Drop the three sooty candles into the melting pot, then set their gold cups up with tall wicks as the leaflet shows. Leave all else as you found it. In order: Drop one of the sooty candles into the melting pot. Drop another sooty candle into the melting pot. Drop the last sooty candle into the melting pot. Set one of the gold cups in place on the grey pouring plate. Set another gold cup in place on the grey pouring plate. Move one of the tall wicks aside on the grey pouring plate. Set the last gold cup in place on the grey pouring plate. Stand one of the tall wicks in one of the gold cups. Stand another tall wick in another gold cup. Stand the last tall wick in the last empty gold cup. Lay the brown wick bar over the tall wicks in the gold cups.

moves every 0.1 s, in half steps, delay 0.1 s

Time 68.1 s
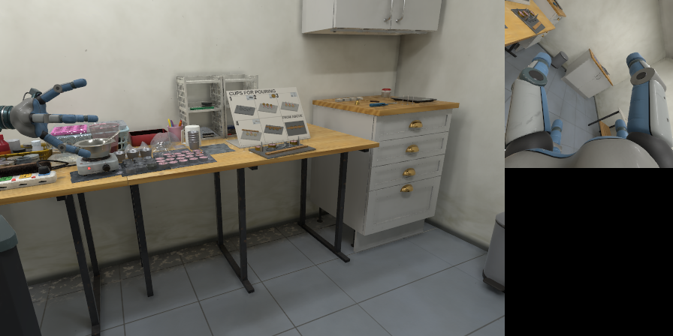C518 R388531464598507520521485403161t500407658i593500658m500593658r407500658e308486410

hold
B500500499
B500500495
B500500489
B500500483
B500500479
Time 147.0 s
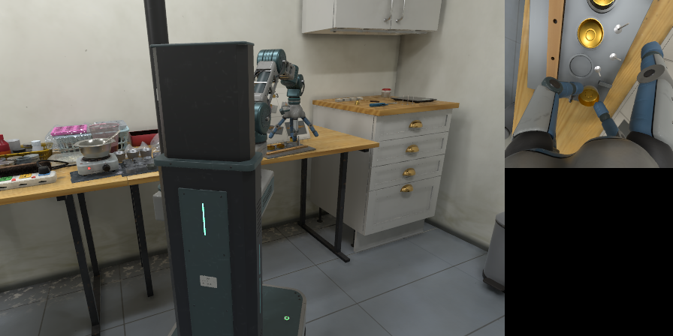C518 R548583640500600500496500600034t500473657i612500648m500526658r388500647e518497577

R476496446500534500500e469466465
R480508457500528502500e473478476
R487524476500518502500e489494492
R498526490498508500500
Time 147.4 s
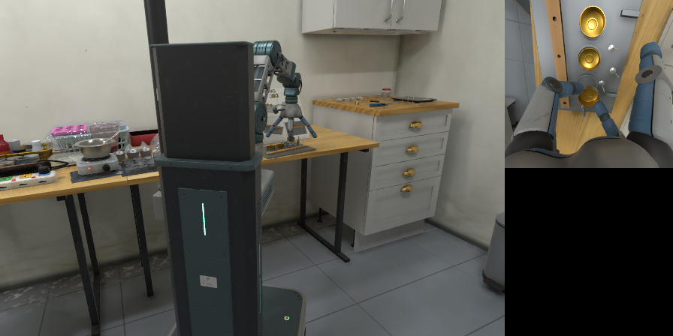C518 R543583630500600501518499598034t500473657i612500648m500526658r388500648e512490570

hold
R498502500
hold
hold
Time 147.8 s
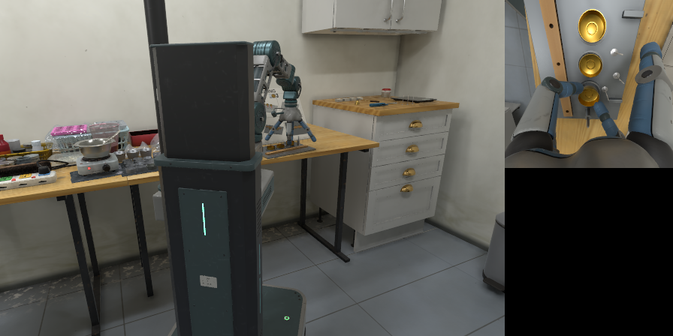C518 R543586628500600500521500598034t500473657i612500648m500526658r388500648e512490571

R500504500
R500508500
R500510500
R498510500t500502499m500496498
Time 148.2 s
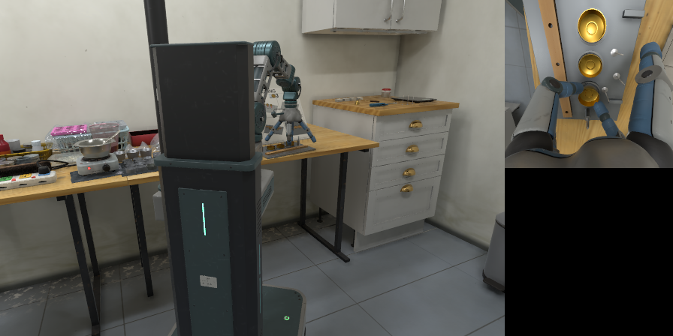C518 R543587629500600500521500598034t500473657i612500648m500526658r388500648e512490571

Rt500501500m500499500
R500502500t500499500m500501500
Rt500497500m500503500
Rt500495500m500505500
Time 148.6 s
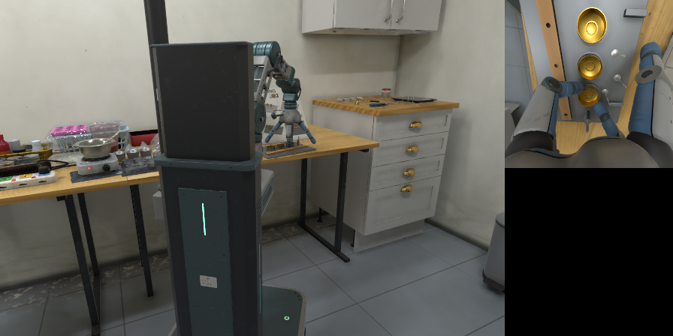C518 R542588628500600500521500598036t500473658i612500648m500527658r388500648e512491571

hold
Ri506500496r495500496
Ri509500493r492500494
Ri509500493r491500493
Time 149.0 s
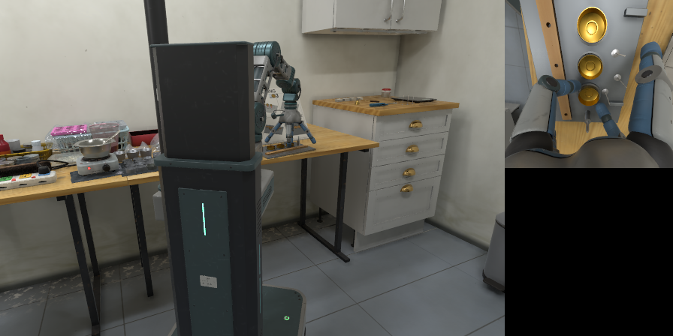C518 R543588628500600500521500598045t500468658i613500647m500532658r387500647e512491571

Ri507500494r493500494
hold
Rr497500498
Ri502500498
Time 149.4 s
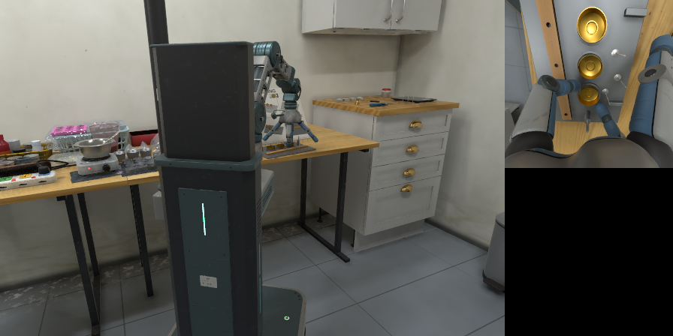C518 R543588628500600500521500598045t500468658i622500640m500532658r378500640e512491571

Rr499500499
R500490500i501500499
R500470500
R499452508500506500500t500506500m500494500
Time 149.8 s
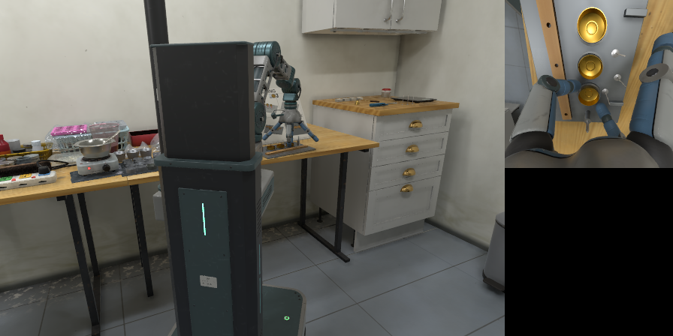C518 R543588628500600500521500598045t500468658i624500638m500532658r376500638e512491571

R495446518500516500500
R492458523500522500500t500513500m500487500
R493478521500520500500
R496494516500512500500t500504498i498500502m500493497r502500501
